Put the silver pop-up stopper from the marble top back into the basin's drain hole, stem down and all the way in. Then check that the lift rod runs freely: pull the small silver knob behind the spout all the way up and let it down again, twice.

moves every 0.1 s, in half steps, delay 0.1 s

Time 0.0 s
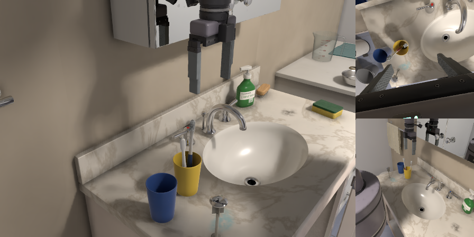C528 R521579434500600500568500573110e589472416

hold
R500504494500496500500
R502510484501490503494
R504518467502484505500
R505526453502476507489
R504530444502470507500
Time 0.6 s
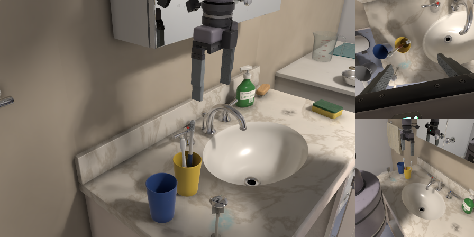C528 R522582429497600501560501580102e589471414

R506532440502468507495
R507534436501468509500
R507536436503466510495
R507534436503466510500
R507534436501466509495
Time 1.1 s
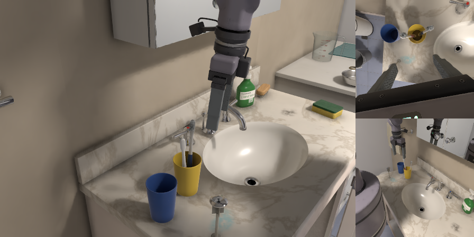C528 R524592412489599502532502595089e590470406

R507534436501468509500
R507536438501468509495
R505536436501466509500
R505536436501466509494
R503544441501470509500
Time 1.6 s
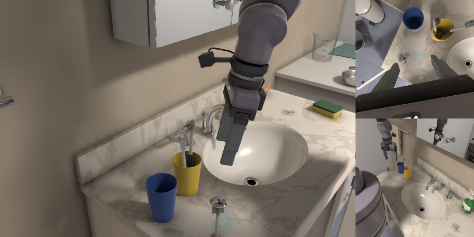C528 R525602394481598499500501600073e588471398

R499556448502474507497
R495554464500482504500
R492544482
R495526496
R497510501
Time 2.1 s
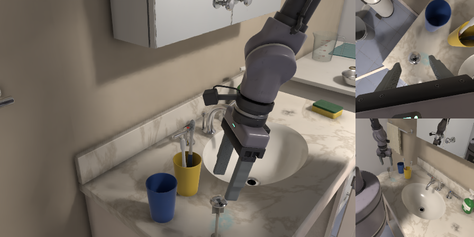C528 R525615384478597497484500599070e581479392

hold
hold
R496512499500500500494
R494524498500500500485
R493532497
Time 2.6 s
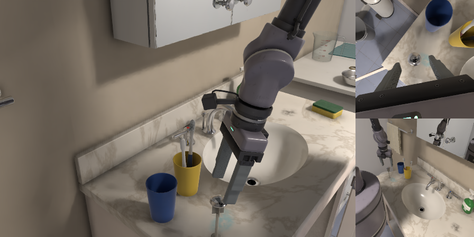C528 R524617384478597496484500599070e579481392

R490536498499498502480
R490532498
R494524498500500500500
R498512499
R500504500
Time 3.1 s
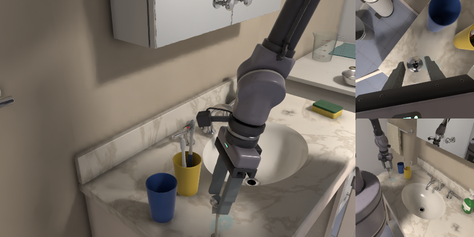C528 R522625383478597496483500599050e574488391

R500500500
R500500500500500500478
hold
hold
hold
hold
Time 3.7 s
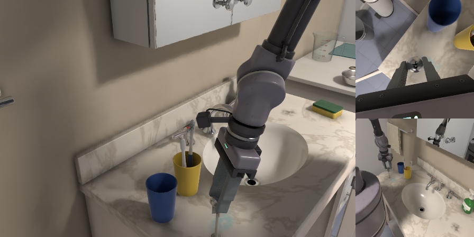C528 R522625383477597496483500599037e574488391

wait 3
R500482500
R502462505
R515454529
R527456558
R536474578
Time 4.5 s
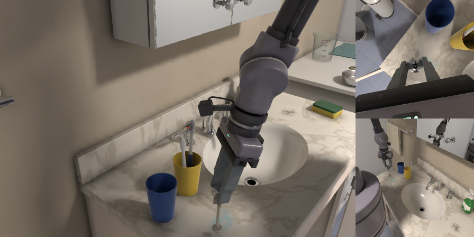C528 R523619386477597496483500599037e578483393

R543492589
R545500594
R548504598
R552504599
R553504597
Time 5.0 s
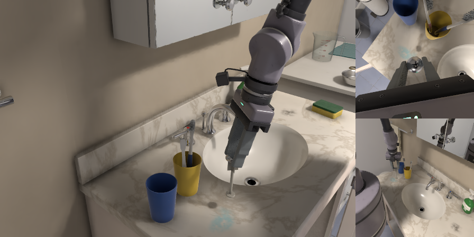C528 R534615410477597495483501599037e583476409

R551504597
R550506594
R550504594
R549504596
R549506596
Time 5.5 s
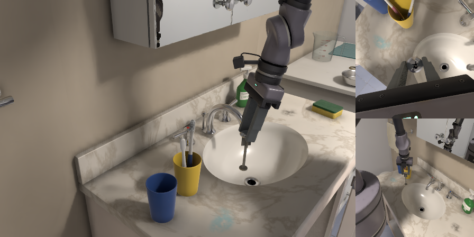C528 R547615436477597495483501598037e590475427

R548510593
R547520591
R544534587
R537552576
R530568563
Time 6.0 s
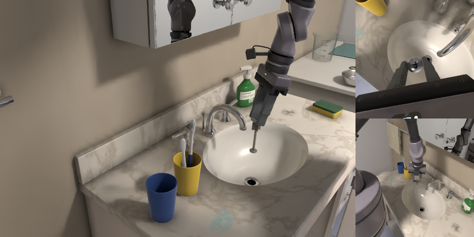C528 R559619462477597495483501598037e597479445

R519580546
R512588530
R507590520
R504586512
R501566509
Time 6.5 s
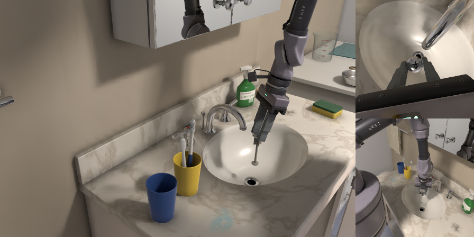C528 R564642473477597495483501598037e594499459

R500544506
R499522504
R499506502
hold
hold
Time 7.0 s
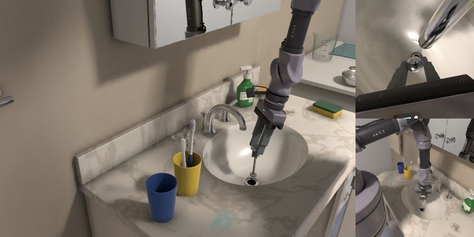C528 R565652474477597496483500599037e592508463

R498518499
R498540499
R497556501
R497566501
R499570502
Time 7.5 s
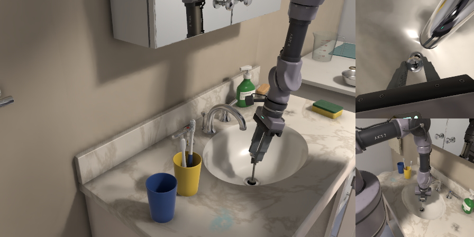C528 R564660474477597496483501599037e591516464

R499568502
R499556504
R499544504
R499536502
R497530501
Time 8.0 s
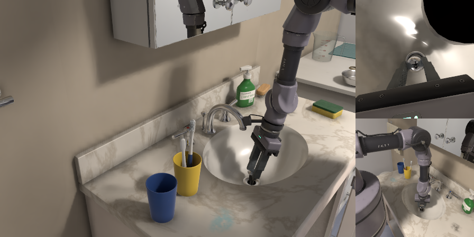C528 R565677474477597496483500599037e589532466

R497526501
R500524500
R499514502
hold
R499500502
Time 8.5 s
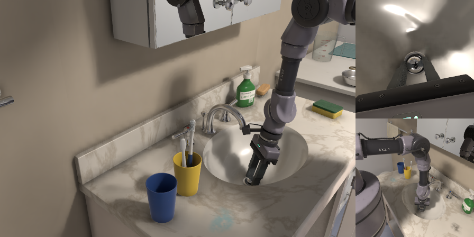C528 R564684473477597496483500599037e589539466

hold
R500500500500500500513
hold
hold
hold
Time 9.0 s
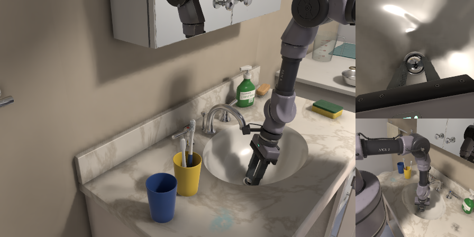C528 R564684474477597496483500599042e589539466

hold
hold
hold
hold
R502482501
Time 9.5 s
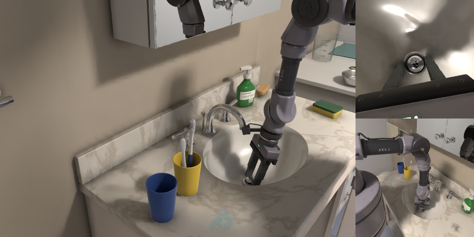C528 R564684474477597496483500599050e589539466

R502460501
R503436499
R501416496
R501404496
R501400496498500499497
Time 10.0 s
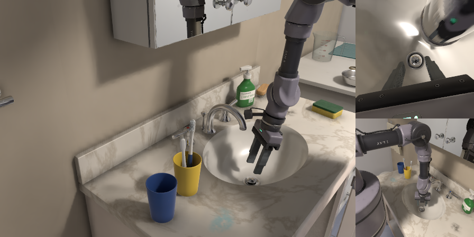C528 R564668474477597497483499599050e590525465

R504400495
R504400495
R501398496
R501398496
R498400499498502499500
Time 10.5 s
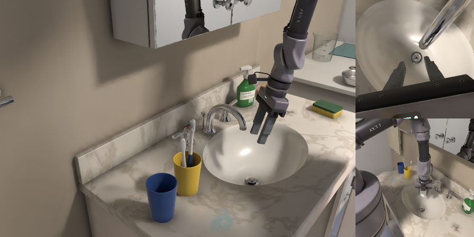C528 R564639474477597497483499599047e595498460

R492404505499506502497
R474418518499516504500
R456436530500526506500
R446462539501532509500
R446484541501534509500
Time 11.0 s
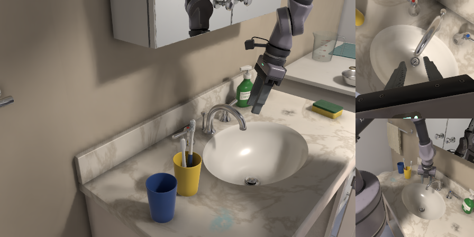C528 R557616479473596501499498600044e601481450

R446494541501534509500
R443496542502534511500
R443498542502534511500
R442500544502534511497
R440512550506534513500
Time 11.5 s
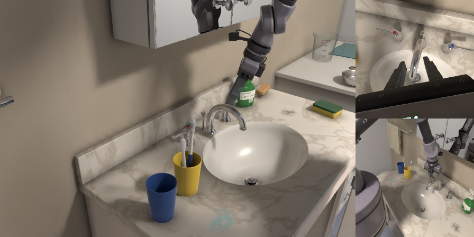C528 R542615490466593512531499595044e597484450

R439526552507532515500
R448538546508522514495
R459542540508512512500
R467542535508510512500
R474536529506508511500
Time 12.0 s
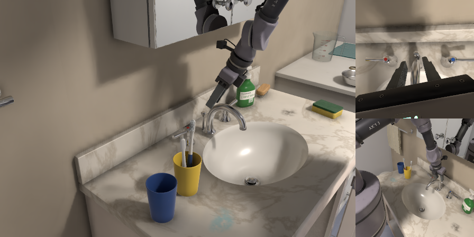C528 R530625501460589523551500586039e590497454

R481528523507504509500
R490514515
hold
R499500504
hold
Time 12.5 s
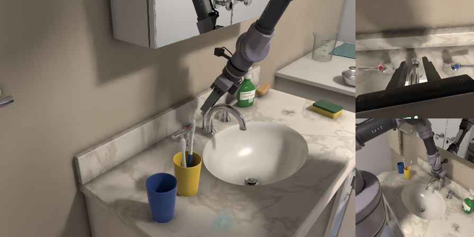C528 R526630504457586527553500585039e587504456

R497502503500500500497
R494510504
R492518505
R486524508
R484526509
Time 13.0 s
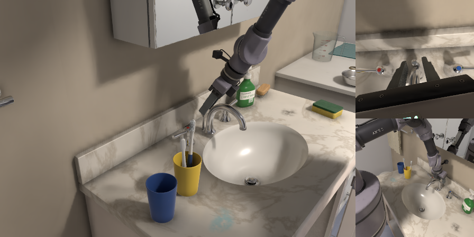C528 R525633505457586527553500585036e586507456

R486524509
R490518509
R494508504
R497500503500500500497
R500500500500500500497
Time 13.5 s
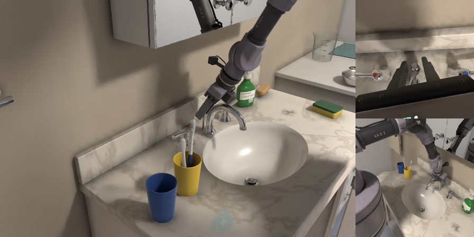C528 R522637507457586527553500585036e585513457

R500500500
R500500500500500500474
hold
hold
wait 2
R500488500
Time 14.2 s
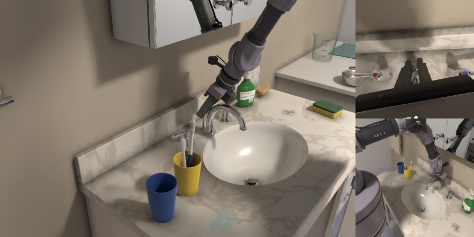C528 R522637507457586527553500585016e585513457

R498476499
R498462499
R498452499
R498458499
R498470499
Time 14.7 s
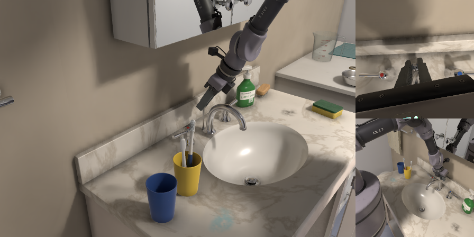C528 R522629507457586527553500585016e586506456

R498484499
hold
R500498500
hold
hold
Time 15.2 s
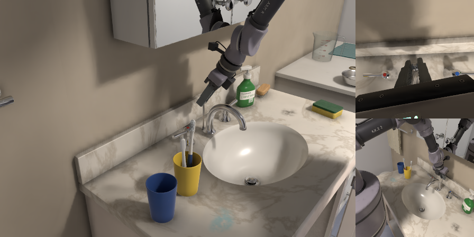C528 R522626507457586527553500585016e587504455

R500510500
R499524502
R499538502
R501546503
R501540503
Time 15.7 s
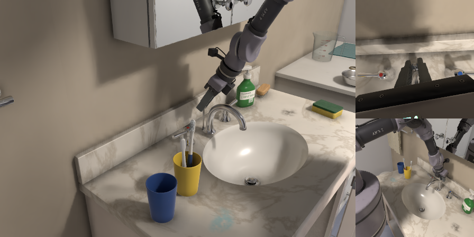C528 R522632507457586527553500585016e586508456

R499530502
R500516500
R500502500
R498490499
R498476499
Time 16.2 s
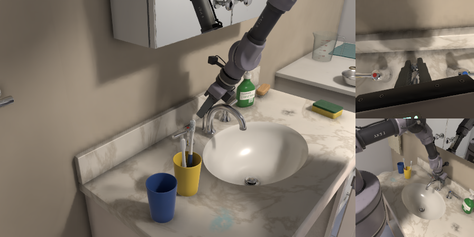C528 R522637507457586527553500585016e585513457

R498462499
R499454497
R499458497
R498468499
R498484499
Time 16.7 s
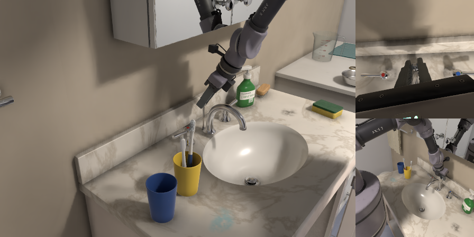C528 R522627507457586528553499585016e586505455

hold
hold
hold
hold
R498498499
hold
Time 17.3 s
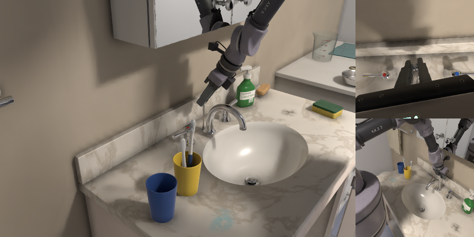C528 R522626507457586528553499585016e587504455

hold
hold
R497510501
R497524501
R499538502
R499546502
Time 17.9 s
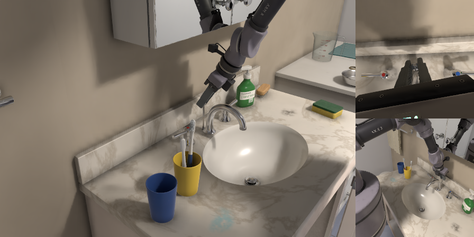C528 R522628507457586528553499585016e586506455

R499540502
R499530502
R497516501
R497506501
hold
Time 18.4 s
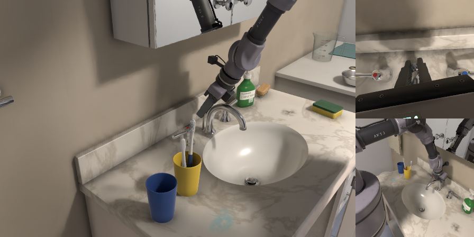C528 R522637507457586527553499585016e585513457

hold
R497500501499500502522
hold
hold
hold
R500500500
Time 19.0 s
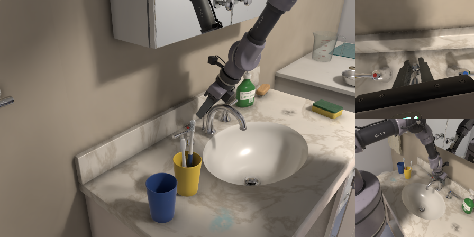C528 R522637507457586527553500585033e585513457

hold
R501498498
R506488496
R514474492500500500505
R524456483
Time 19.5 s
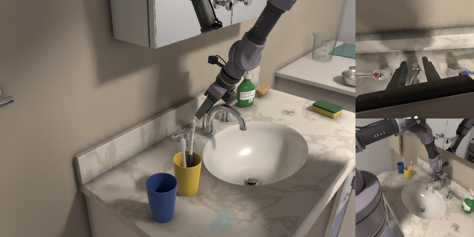C528 R522636507457586527553500585038e585512457

R533446474501500498512
R541442464498498495500
R545442455496496494509
R549444450495494492500
R553446445494494489508
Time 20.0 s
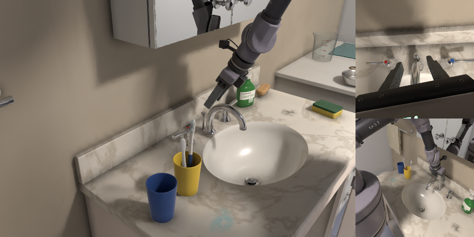C528 R531621500458587526552500585059e591494453

R550450447493494491500
R544458453493496491503
R535472464495496492500
R524484477
R513494488497498497500
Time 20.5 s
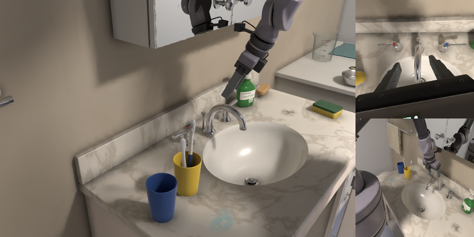C528 R543607488463590521548499588070e599478445

hold
hold
hold
hold
R501500498
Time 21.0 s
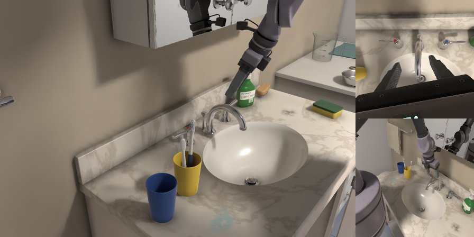C528 R544606486464591520547500588070e600476444

hold
hold
hold
hold
hold
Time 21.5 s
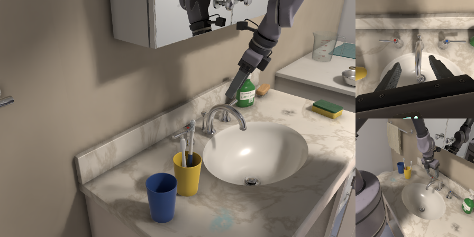C528 R544606486464591519547500588070e600476444

hold
hold
hold
hold
hold
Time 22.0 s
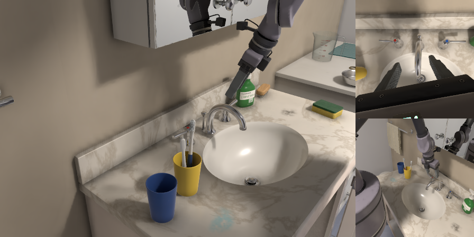C528 R544606486464591519547500588070e600476444

done
